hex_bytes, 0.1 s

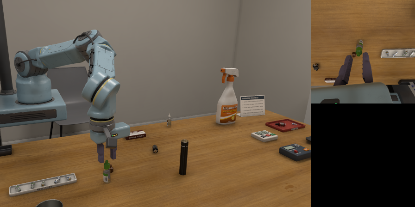R -135 350 650, 0 100 1, -79 0 -61, 26. Camera 431, 1 28 96, 100 -3 0

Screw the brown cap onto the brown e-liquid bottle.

8017D67D47F7807551A2D
